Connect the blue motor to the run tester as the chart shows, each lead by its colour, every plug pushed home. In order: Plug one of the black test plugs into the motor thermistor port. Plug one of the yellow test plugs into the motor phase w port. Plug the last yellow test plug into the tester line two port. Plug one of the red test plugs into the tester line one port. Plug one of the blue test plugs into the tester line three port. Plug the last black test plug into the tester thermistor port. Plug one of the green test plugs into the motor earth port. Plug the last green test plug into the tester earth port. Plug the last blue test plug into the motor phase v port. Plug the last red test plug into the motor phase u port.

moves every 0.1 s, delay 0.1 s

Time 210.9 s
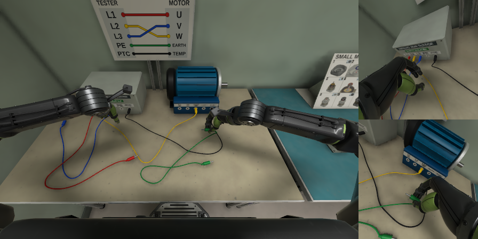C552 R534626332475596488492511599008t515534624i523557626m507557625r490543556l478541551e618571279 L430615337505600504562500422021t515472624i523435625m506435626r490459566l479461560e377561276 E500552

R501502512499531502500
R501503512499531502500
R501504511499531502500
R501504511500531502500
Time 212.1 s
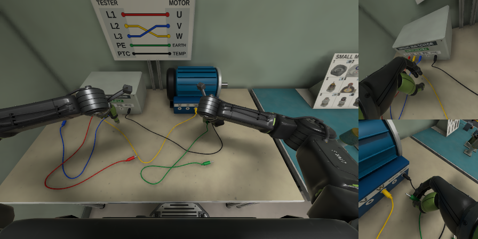C552 R535633348476593527595517526008t515534624i523557626m507557625r490543556l478541551e592585297 L430615337505600504562500422021t515472624i523435625m506435626r490459566l479461560e377561275 E500552

R500505504501519501500
R501503502501511501500
R501502500501505500500
R501500500501502500500
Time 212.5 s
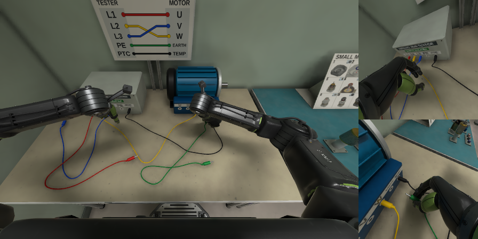C552 R535635351483593534598518501008t515534624i523557626m507557625r490543556l478541551e584590299 L430615337505600504562500422021t515472624i523435625m506435626r490459566l479461560e378561275 E500552

hold
R501499499500500500500
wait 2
R501499508493499500500
R501500516486497500500
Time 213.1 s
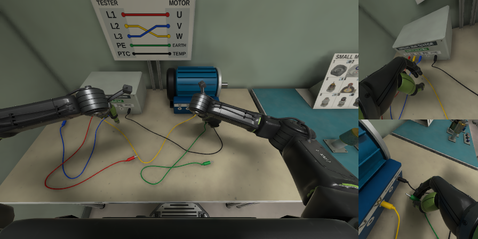C552 R535636351483592534598517501008t515534624i523557626m507557625r490543556l478541551e584590299 L430615337505600504562500422021t515472624i523435625m506435626r490459566l479461560e378561275 E500552

R500500521483496500500
R500500521484497500500
R501499517489498500500
R501498512495499500500
